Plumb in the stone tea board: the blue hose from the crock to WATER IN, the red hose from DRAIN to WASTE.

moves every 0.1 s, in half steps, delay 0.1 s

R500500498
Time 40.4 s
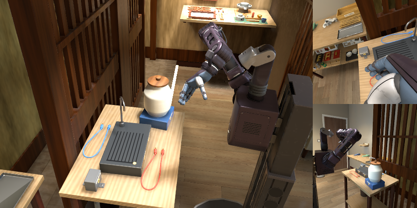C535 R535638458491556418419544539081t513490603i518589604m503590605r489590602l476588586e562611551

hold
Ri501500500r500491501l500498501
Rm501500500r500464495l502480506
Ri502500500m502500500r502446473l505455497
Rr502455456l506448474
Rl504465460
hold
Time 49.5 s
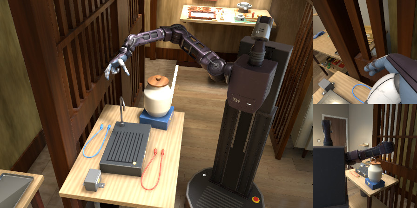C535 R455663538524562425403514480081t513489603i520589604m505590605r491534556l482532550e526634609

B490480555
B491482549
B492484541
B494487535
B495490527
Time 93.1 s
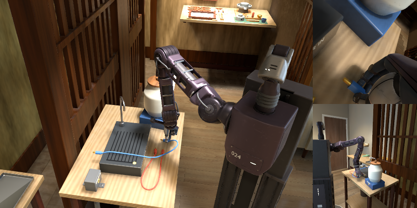C535 R518736513494596474523527594009t514529604i520551605m505549604r491536547l482535543e513624514

R502498498502500500500
hold
hold
hold
R480500500500496500500
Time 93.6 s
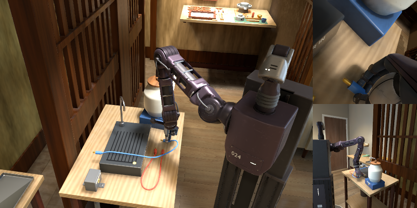C535 R518736513494597475523526594009t514529604i519551605m505549605r491536547l482535543e513624514

R460500502500492498500
R447500503500490498500t498514495i499491497
R449498502502490498500t499517494i499490496m500493497
R455498501t499519493i498489496m500492496
R464498502500496500500t500520492
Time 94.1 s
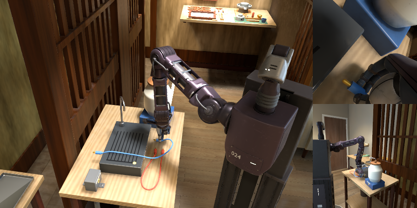C535 R507736514498597475517525595009t513529604i520550605m505549605r491536547l482535543e509622510

R476500501
R484500501
R490500500t500516494i499491497m500493497
R489498498t499513496i499492498m500495498
R493498497t499514495i499492497m500494497
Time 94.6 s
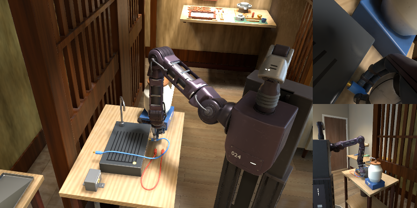C535 R503736515498597474516526595009t513529604i519551605m506550605r491536547l482535543e508622509

Rt499516494i498490496m499493497
Rt500518493i498488495m499492496
Rt500519492m499491495
hold
Rt503532483i498481492m500484492l500500501
R499498494t508544466i497473485m499477485
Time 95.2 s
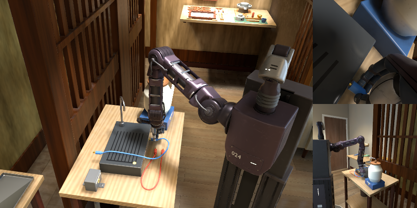C535 R503736514498597474516526595008t512530604i519551605m503549604r491536547l482535543e507622509

R494498493t509546463i496471483m500475483
R489498494t511547460i495472484m502476483
R479498496500500502500m500475483l500500499
R474498495t509547460i495470483
R471498496m499474482
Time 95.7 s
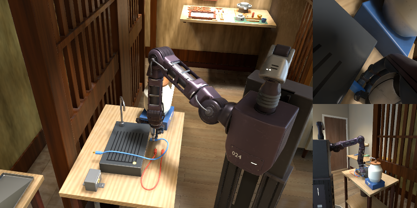C535 R501736514498597474517525595006t514532603i520551606m504548604r491536547l481535543e507622508

R467498497501498504500
R467500497
R472500496
R481500496
R495502497498500502500
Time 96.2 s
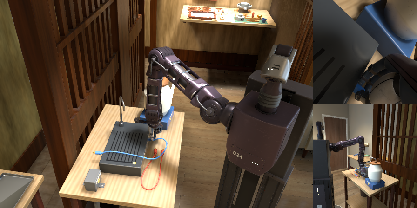C535 R499736515498597475516525595005t513533603i520551606m504549605r491536547l481535543e506622508

R504502497
Rt508544464i494470483m499474482
R501502496500500500500
Rt509545462i494469483m498473481
Rt509546461m498472481
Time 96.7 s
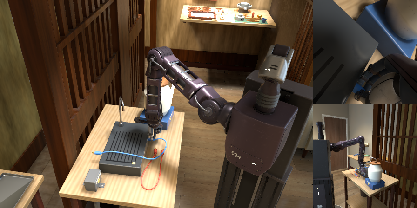C535 R500736515498597474516526595005t514532603i521551606m505549605r491536547l481535543e506622508

Rt509546460i493469482
R503502495
R505502495t508545465i494471484m498474483
Rt507538472i494474486m498476484
Rt506536474i495477488m498478485l501500501
R502512491t505530480i496481491m499483489r500500501
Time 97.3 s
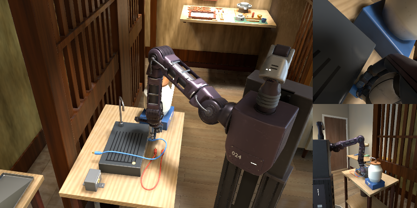C535 R500734515497597475516525595000t514546598i520546605m504535599r491536547l481535543e507621508

Rt503512492i496485493m500501501r500499501
Rt502506497i497488495m500503504r500499501l501499501
R502494489t502503499i497490496m500505504r500499501l500500501
R505478495t500490505i498499499m501513507r500499503l500500501
R506458501t498475508i499509501m502522508r500499503l500499504
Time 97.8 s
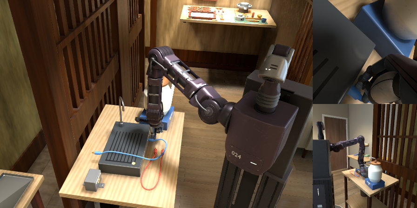C535 R501735515497597475516526595000t514552596i520545604m504532598r491535549l482534544e508620508

R508442507t499470508i501513501m501524507l500499503
R508442507m501523507r500500502
R503450505i500511502l500500501
R500466502r500500502l500500501
R500484498i499501500l500500501
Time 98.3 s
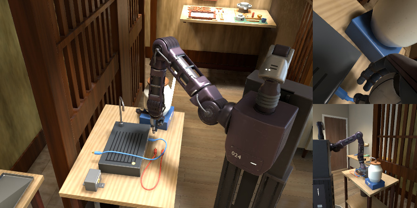C535 R502722517497597474516526595021t513524604i520557606m505556605r492534552l482534547e512608504

Rr500500502l500500501
Rr500500502l501500501
hold
hold
Rl500500501
R502500498
hold
Rl500499501
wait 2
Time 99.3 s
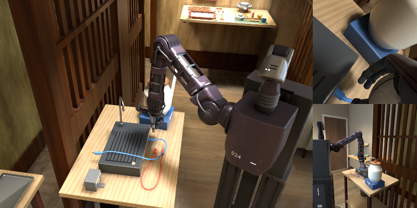C535 R502721517498597474516526595024t513521604i520557605m505558605r492534555l482533550e513607504

R502496498
R502486498e501490504
R502472498e501474504
R500456498e500460502
R500446498e499450496
R502442498e501446494
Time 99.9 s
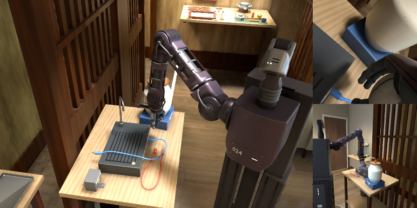C535 R501713517498597474516526595024t513521604i520557605m505558605r492534555l482533550e513600504

R502448498e499452496
R502456498e498458498
R500458498e496460501
R502456498e498458500
R502456498e498458500
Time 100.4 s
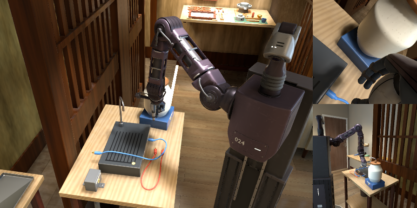C535 R502701517498597474516526595024t513521604i520557605m505558605r492534555l482533550e513588504

R502456498e498458500
R500454498e498458500
R501458496e496460501
R501468496e493470506
R502482498e493484506
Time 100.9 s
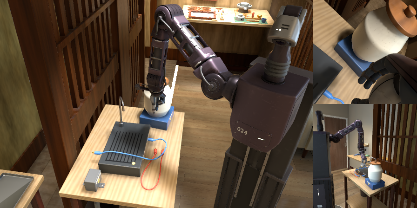C535 R502691517498597474516526595024t513521604i520557605m505558605r492534555l482533550e513577504

hold
hold
R501498496
hold
hold
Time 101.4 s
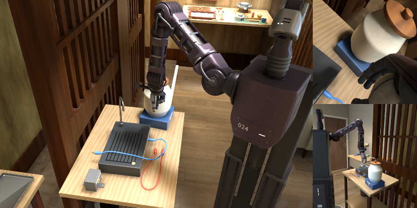C535 R502690517498597474516526595024t513521604i520557605m505558605r492534555l482533550e513577505

B501501498
B505504489
B511510474
B519517457
B526522443
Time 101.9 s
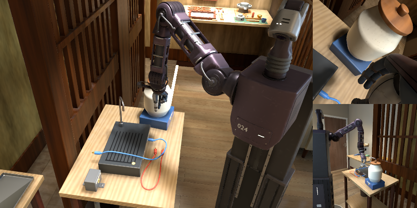C535 R507691518496597474522526594024t513521604i520557605m505558605r492534555l482533550e517576505

B532526432
B534527427
B534527428
B532526430
B528523438
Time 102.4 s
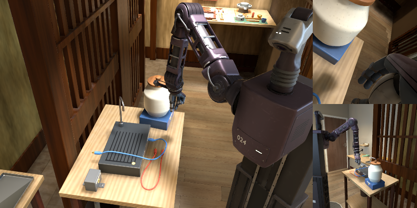C535 R527690516490597476545526586024t513521604i520557605m505558605r492534555l482533550e534577501

B522519450
B516513465
B508507482
hold
hold
